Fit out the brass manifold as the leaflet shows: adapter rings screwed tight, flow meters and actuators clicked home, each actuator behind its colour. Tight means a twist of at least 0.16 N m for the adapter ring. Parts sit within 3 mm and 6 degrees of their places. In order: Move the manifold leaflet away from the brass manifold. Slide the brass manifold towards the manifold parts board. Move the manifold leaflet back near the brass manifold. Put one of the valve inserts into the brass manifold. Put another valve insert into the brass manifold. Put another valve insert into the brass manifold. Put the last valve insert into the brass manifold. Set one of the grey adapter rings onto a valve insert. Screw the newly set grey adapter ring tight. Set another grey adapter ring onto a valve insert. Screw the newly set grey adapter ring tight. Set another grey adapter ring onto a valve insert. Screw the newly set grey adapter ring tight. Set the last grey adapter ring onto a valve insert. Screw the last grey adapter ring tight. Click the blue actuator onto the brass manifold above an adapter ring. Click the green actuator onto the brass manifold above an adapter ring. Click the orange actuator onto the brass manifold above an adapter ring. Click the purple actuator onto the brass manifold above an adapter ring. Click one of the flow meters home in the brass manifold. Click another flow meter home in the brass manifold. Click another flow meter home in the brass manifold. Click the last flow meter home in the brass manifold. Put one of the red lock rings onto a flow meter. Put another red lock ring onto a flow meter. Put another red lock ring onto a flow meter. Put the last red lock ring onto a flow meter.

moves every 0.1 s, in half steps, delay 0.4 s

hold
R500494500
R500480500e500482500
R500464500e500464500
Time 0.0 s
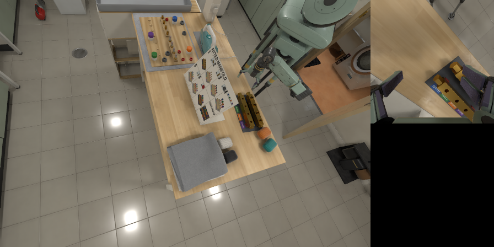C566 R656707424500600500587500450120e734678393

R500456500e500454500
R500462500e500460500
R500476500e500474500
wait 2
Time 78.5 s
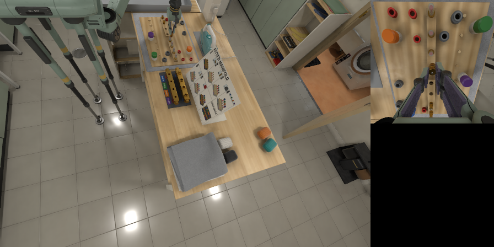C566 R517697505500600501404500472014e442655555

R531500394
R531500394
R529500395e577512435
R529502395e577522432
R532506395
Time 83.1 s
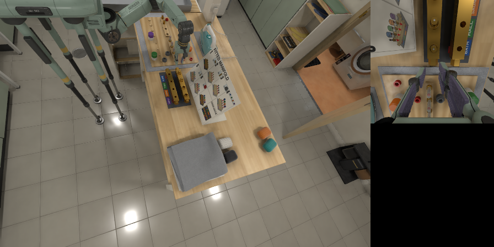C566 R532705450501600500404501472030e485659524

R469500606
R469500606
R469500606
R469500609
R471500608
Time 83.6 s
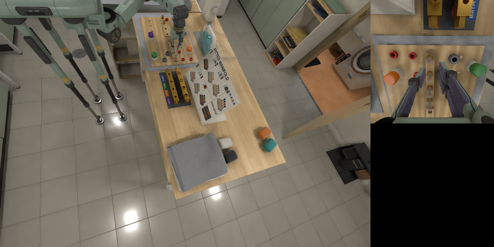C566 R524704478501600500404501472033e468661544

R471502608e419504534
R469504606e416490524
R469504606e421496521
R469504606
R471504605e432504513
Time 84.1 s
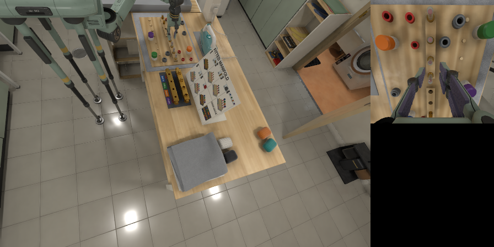C566 R517704506500600500404500472033e449667558

R471506608e430490506
R469508606e438496505
R468510607e447510506
R470514604
R473516594
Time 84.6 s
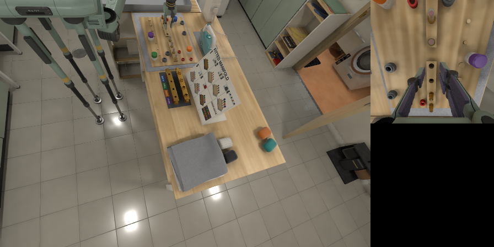C566 R509705533500600500404500472033e429667564

R480520571e471500500
R488520547e477482494
R494512523e487482494
hold
R500500500
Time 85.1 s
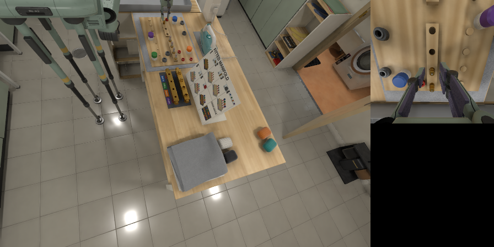C566 R502709559500600500404500472033e416670566

hold
R500502500
R502512499
R502526499
R501532497
R499530498
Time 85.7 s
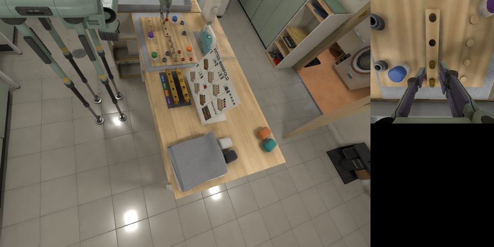C566 R501711564500600500404500472033e412668565

R500522500
R500514500
R500506500
hold
R500500500500500500467
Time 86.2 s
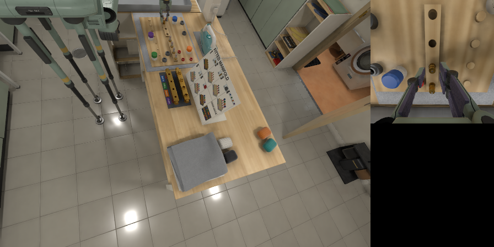C566 R501717564500600500404500472033e412670566

hold
hold
hold
hold
hold
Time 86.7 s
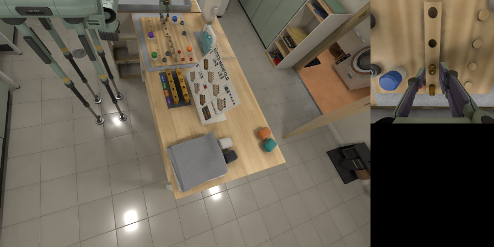C566 R501719564500600500404500472029e412671566

hold
hold
R500496500
R501476497
R502454492
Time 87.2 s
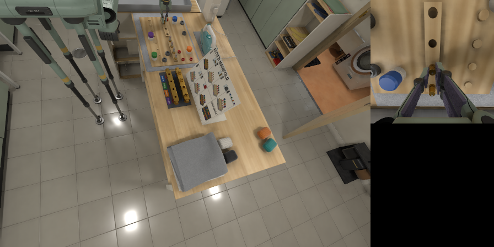C566 R501719564500600500404500472014e412671566

R510442465
R519442435
R527452410
R531462398
R529472395
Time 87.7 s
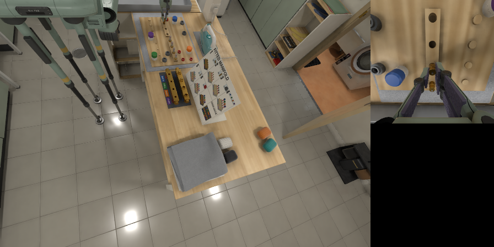C566 R501713562500600500404500471014e412669565

R529476392
R531480391
R532484393
R532486393e571496484
R531486391e577502483
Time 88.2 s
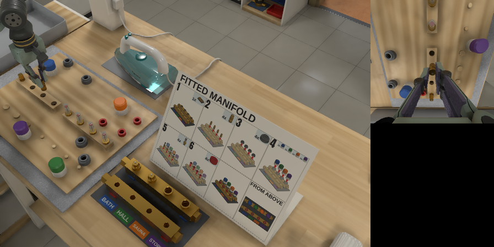C550 R386716476499600501436500423013e301674448

R584490428
R586490426e584496518
R586492426e590506520
R588494426e594500512
R588496426
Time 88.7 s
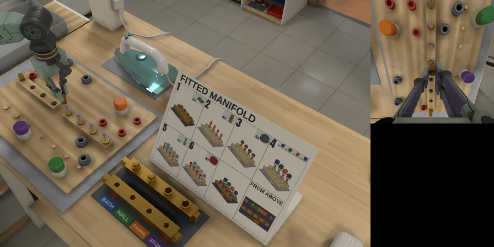C550 R408712457499600500436500423013e318670453

R586496424e598498498
R586496426e602512500
R586498428e600506490
R586500426
R584502426
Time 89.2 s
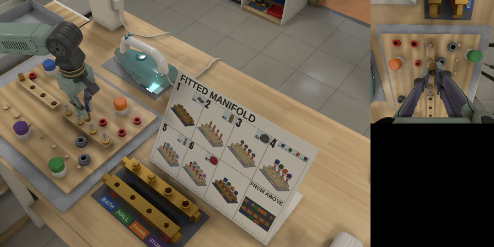C550 R430710437499600500436500423013e342668456

R586502426
R588504426
R586506428
R588508424
R588510426
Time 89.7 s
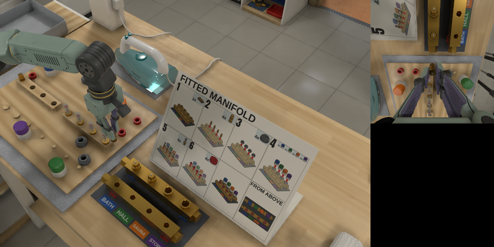C550 R452710418499600500436500423013e368668451

R586514428
R580520432
R576526436
R558530452
R538532470
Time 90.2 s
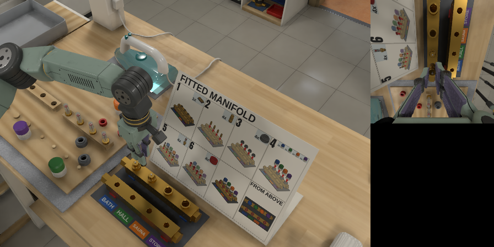C550 R474712398499600500436499423013e393668438

R516520490
hold
hold
hold
R498510502
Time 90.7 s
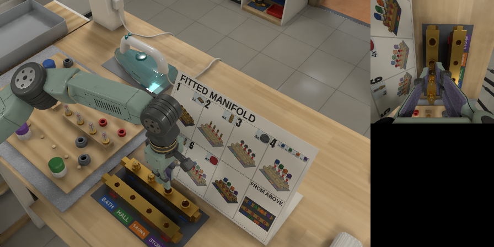C550 R489719385499600500436500423013e408673424

R498520502
R498528502
R500528502
R500528502
R500526500
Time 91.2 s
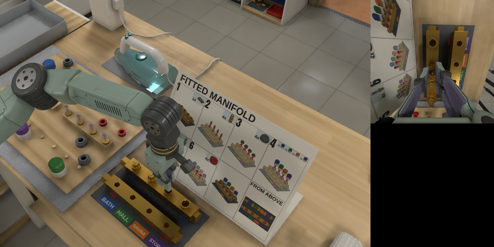C550 R489721386500600500436500423013e409674424

R500520500
R500514500
R500508500
hold
hold
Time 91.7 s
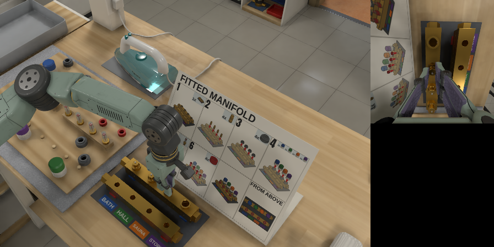C550 R489728386500600500436500423013e409677426

R500500500
hold
hold
hold
R500500500500500500516
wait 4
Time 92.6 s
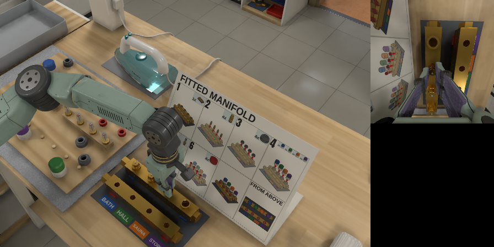C550 R489729386500600500436500423013e409677427

hold
R500494500
R498478500
R488466508
R468466526500500500503
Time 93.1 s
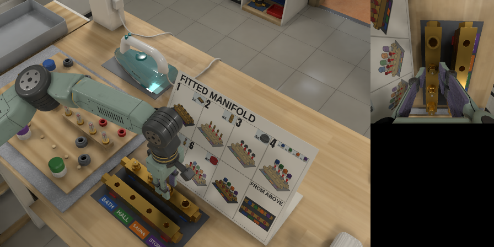C550 R489729386500600500436500423030e409677427

R446474548
R428480564
R416486572
R412490576e412500570
R412492574e418522568
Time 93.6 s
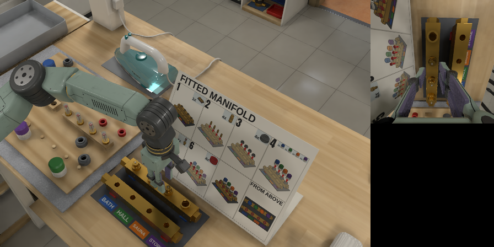C550 R485723389500600500436500423033e406675428

R414496574e416526562
R412496578e408514552
R412496576
R412496574
R410498576
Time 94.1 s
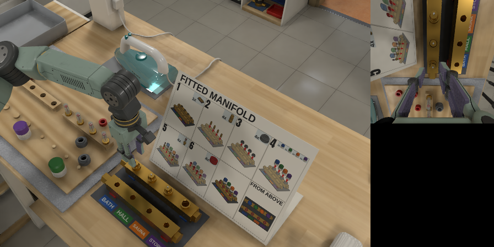C550 R463719408501600500436501423033e385673446

R412498576e398504522
R414500574e398500514
R410500578
R412500576
R414500574
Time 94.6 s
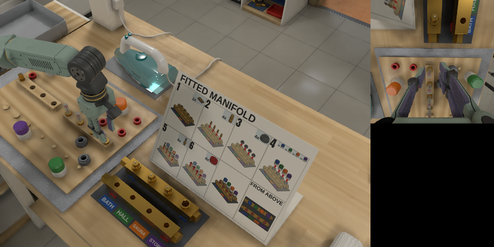C550 R441718428501600500436501423033e360676457

R414500574
R410500576
R410502576e412506482
R414502574e414490472
R412502576e418480464
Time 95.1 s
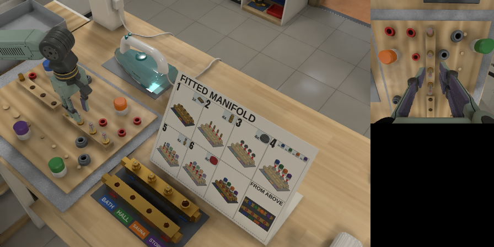C550 R419718447501600500436500423033e334679460

R412504576e428492468
R412504576
R414504574
R414506572e448496470
R412508576e454488468
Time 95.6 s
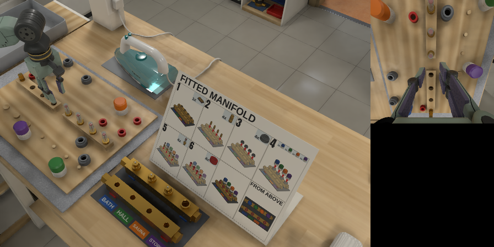C550 R396719467500600500436500423033e311680455

R414508574e462498474
R414510574
R418512572
R426516564
R444520548
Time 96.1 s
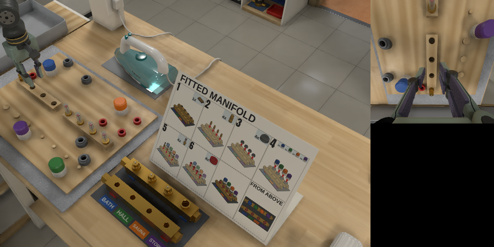C550 R374720487500600500436500423033e296681448

R466518528
R484510514
hold
hold
hold
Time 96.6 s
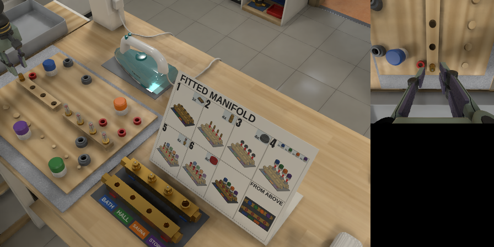C550 R356724503500600500436500423033e290685445

hold
R500514500
R502528498
R500534498
R500528500
R500520500
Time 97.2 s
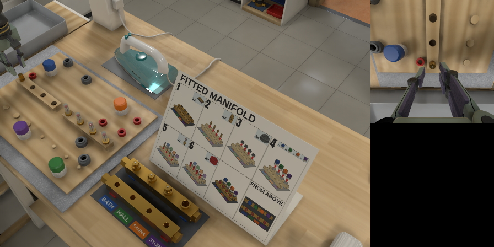C550 R355725504500600500436500423033e289686445

R502516500
R500508500
hold
hold
R500500500500500500467
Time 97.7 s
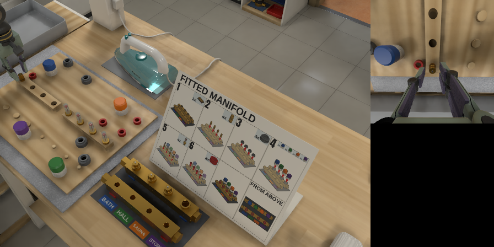C550 R355732503500600500436500423033e288689445

hold
hold
hold
hold
hold
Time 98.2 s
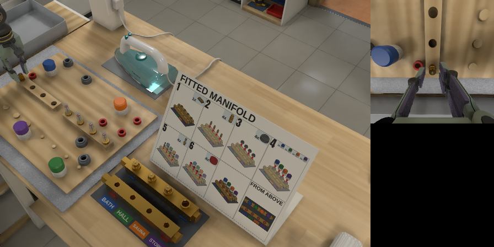C550 R355733503500600500436500423029e288690445

hold
hold
R500488500
R500468500
R512452490
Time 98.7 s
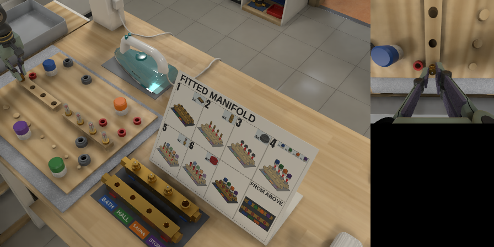C550 R355733503500600500436500423014e288690445

R530450474
R552456456
R570462440
R580470432
R584474428
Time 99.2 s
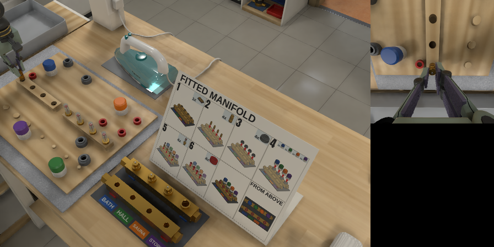C550 R356726502500600500436500423014e289687445

R584478428
R586482428
R584484428
R584484428
R586484426
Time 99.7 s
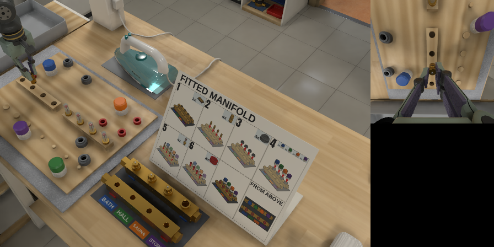C550 R375717486500600501436500423014e295680447

R588486426
R586488428
R586490426e574488520
R584490430e580500524
R584492428e584494516
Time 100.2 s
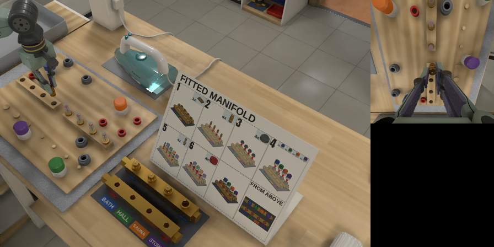C550 R397713467499600501436500423014e309673451

R586492428e588488508
R588492426e598504512
R586492426e600508508
R586494426
R584494428
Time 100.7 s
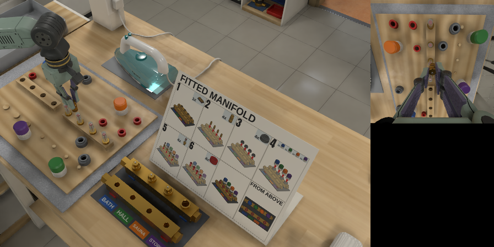C550 R418711448499600500436500423014e328669455

R584494428e598500486
R584498428e604516486
R588500426e604512476
R588500424
R586498426
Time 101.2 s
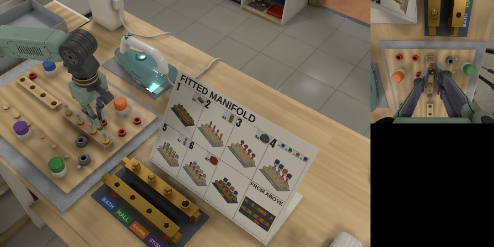C550 R440709428499600500436500423014e354668455

R584500428
R586504428
R586506428
R586506428
R586510428
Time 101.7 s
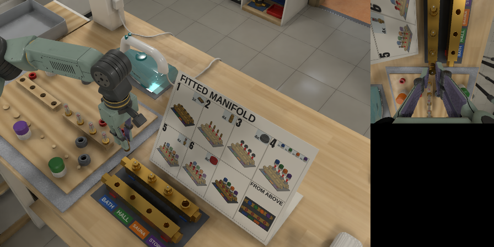C550 R462709409499600500436499423014e380669446

R584514430
R582520432
R580528434
R564534448
R542538466
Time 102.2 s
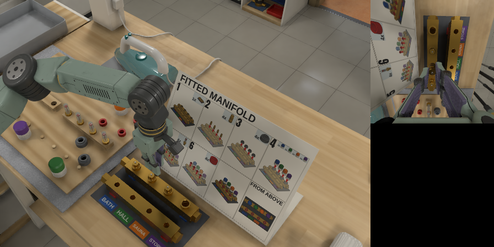C550 R484711390499600500436499423014e403670429

R522528486
R510514496
R502504500
hold
hold
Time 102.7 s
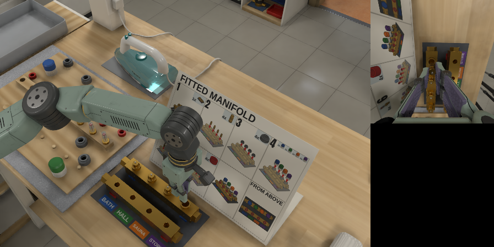C550 R500719376499600500436500423014e418676410

R500508502
R500518502
R500528502
R500528500
R500526500
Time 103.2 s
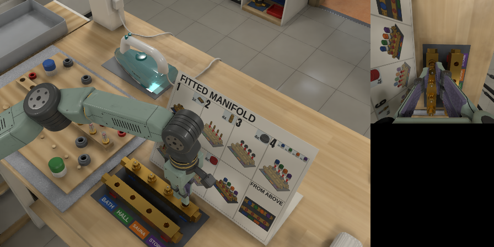C550 R500720376500600500436500423014e419677410

R500524502
R500520502
R500516500
hold
hold
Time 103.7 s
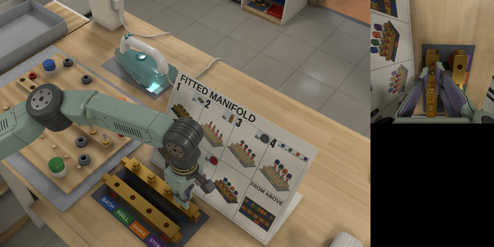C550 R500726376500600500436500423014e419680412

R500504500500500500516
hold
hold
hold
hold
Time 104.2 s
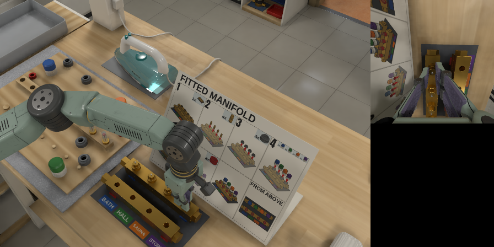C550 R500729376500600500436500423014e419681413

hold
R500496500
R498480500
R494464502500498500523
R476462512500484500500
R456470526500468500500
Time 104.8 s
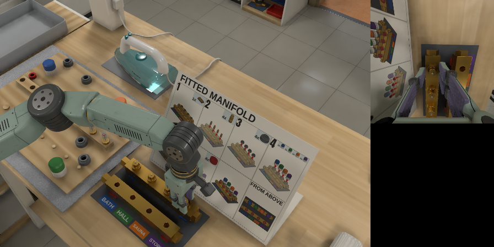C550 R500729376500600500436500423030e419681413

R430480540500454500500
R414488546498448500500
R404494550498444502500e424484584
R402498552500444502500e422498582
R402502552500446502500e420498574
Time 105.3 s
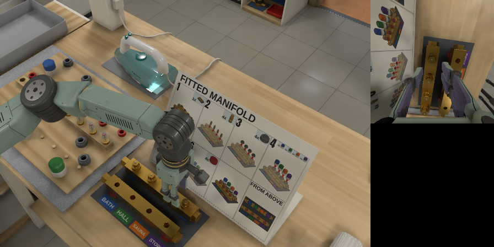C550 R494722379500600500448501415047e415677417

R404506552498448502500e420506570
R404506552498448502500e418514566
R402510554498446502500e410510560
R402510552500446502500e402498550
R402512552500446502500
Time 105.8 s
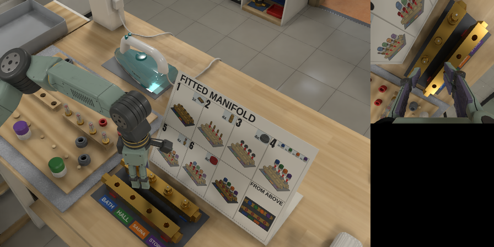C550 R470721392501600501493501400053e396673438

R404514550500446502500
R404520552500444502500e402522538
R410522548498446502500e410534534
R416528546498446502500e408524524
R438528532500456502500e428506510
